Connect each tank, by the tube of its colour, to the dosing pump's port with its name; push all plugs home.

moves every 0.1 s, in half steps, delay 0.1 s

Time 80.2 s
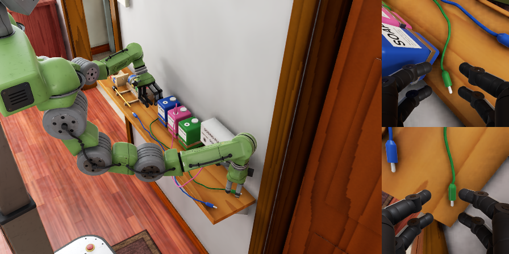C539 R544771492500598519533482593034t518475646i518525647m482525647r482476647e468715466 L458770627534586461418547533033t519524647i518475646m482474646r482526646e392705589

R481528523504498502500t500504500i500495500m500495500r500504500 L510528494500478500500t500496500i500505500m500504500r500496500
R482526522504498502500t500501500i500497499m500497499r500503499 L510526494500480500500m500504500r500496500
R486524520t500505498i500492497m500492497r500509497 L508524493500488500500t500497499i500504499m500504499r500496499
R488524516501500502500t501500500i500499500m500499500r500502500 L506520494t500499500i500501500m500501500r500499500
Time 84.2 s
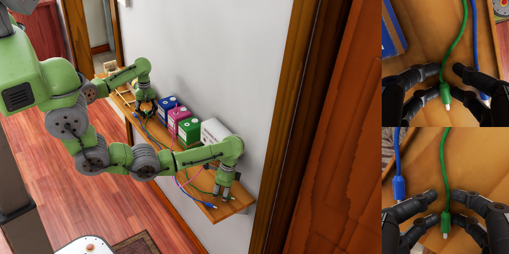C539 R532782494493600503532500595016t519483646i518515646m482516646r482484646e463719470 L450782620502600492403500475016t519517646i518484646m482485645r482515645e393718572

R498506501r500497501 L501508497503498501500m500495502r500506502
Ri500502500m500503501r500497501 Lm500495502r500506502
R500506500501500502500t500502500i500497500m500499501r500501501 Lt500496500i500503500m500500502r500501502
Rt500504500i500495500m500497501r500503501 Lt500494500i500505500m500503501r500497501
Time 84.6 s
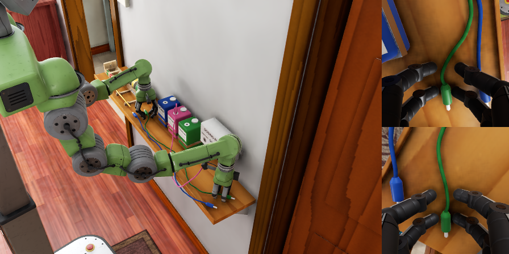C539 R532783494496600502534500594021t519481646i518518647m482517646r482482646e461721470 L450782620502600496404501472022t519519647i518481647m482484646r482517646e393719570

R497506499t500504500i500495500m500496500 Lt500494500i500505500m500504501
Rt500504500i500495500m500495500r500505500 Lt500494500i500505500m500505500r500495500
Rt500504500i500495500m500495500r500505500 Lt500494500i500505500m500506500r500495500
Rt500504500i500495500m500495500r500505500 Lt500494500i500505500m500506500r500499500
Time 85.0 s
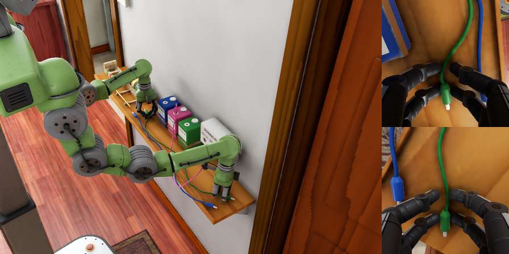C539 R532782493496600502535500594010t519486646i518513647m482514647r482485647e461721470 L450782620502600496404501472008t519511647i518487647m482486647r482515647e393719570

Rt500504500i500495500m500500499r500501500 L496512498t500494500i500506500m500501500
Rt500504501i500495500m500500499r500500499 Li500506500m500500499
Rt500504501i500494500 Lt500494499i500506499
Rt500505500i500494500 Lt500494499i500507499
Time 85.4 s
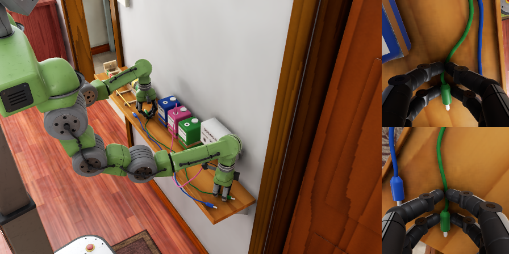C539 R532782494496600502535500594000t519491647i518507647m482513646r482485646e461721470 L450782620502600496404501472000t519506648i518491648m482486647r482515647e393719570

Rt500506499i500494499m500501500r500499500 Li500508499
Rt500507499i500494499 Lt500492496i500513495m500510497r500491497
Rt500506497i500492496m500495498r500505498 Lt500478487i500531481m500529486r500471486
Rt500516491i500475486m500478490r500522491 L495510499498500501500t500468477i500544464m500542471r500457471
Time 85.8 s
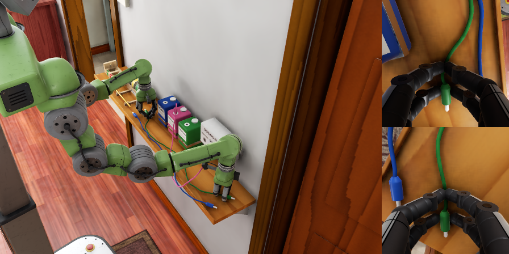C539 R533782494496600502535499594000t519495648i518506648m482514646r482484646e461721470 L451782620502600496404501472000t519503647i518493648m482488646r482514646e393719570

Rt500528481i500460470m500463477r500538478 Lt500466474i500548459m500544466r500454466
Rt500534475i500453459m500456468r500545469
hold
Rr500543469 Lr500456467
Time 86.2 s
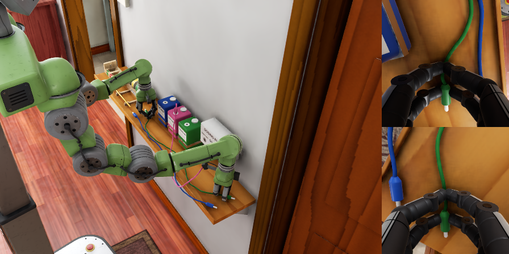C539 R532783494496600502535499594000t519497646i518505647m482510645r482487645e461721470 L450782620502600495404501472000t519502646i518493648m482489646r482512646e393719570

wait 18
R492488491 L487482498
R488468484 L482454497497498499500
R486456483500498500500 L488432484489490485500
R480454486500494500500 L496426468480482472500
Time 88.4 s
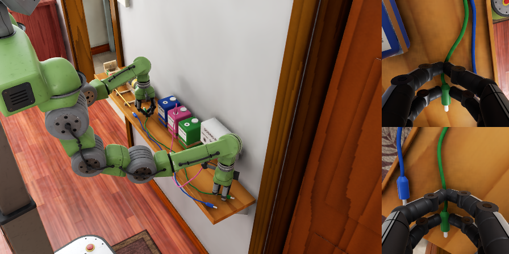C539 R532779492495600502534500594000t519497646i518505647m482510645r482487645e460720469 L449778620502600495404501472000t519502646i518493648m482489646r482512646e391719569

R473448490500488500500 L503424457473478465500
R466446497500482500500 L507424452470478464500
R463446503498478501500 L512424449470478464500t500468476e466504489
R463448507498478501500e492482502 L516426447469478462500m500543467e467506482
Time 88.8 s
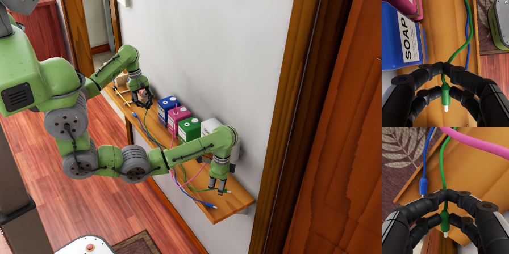C539 R526768490496600502526499596000t519497646i518505647m482510645r482487645e455718468 L450761610528594480412517456000t519501646i518493648m482489646r482512646e382719566

R465450511498478501500t499529479i500456464m500460472r500540473 L519428445469478462500
R465452515501478502500t499524484i500462472m500467479r500534480 L520428442469476462500t499468476
R466452522501478502500t500517489i500471481m500475487r500526487 L520426442469476462500
R468452528498478501500t500510493i500480488m500483493r500517493 L523430443469478462500
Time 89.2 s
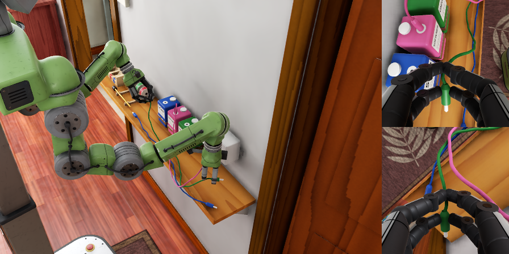C539 R519756492496600501510499599000t518496646i518505647m482510645r482487645e450715468 L455744598556577469428528437000t519501646i518493648m482489646r482512646e374721560

R469456534498478501500t500503497i500490495m500493498r500507498 L532440443469478462500t500470478i500545463m500541470r500458470
R471460537501478502500t500501498i500496498m500497499r500503499 L542452444469478462500t500476483i500538472m500534478r500465478
R472466544501474502500t500501499 L558468444471476461500t500483489i500529481m500527486r500473486
R471474551500472500500i500497498 L570484446471476461500t500489493i500520488m500518492r500481492
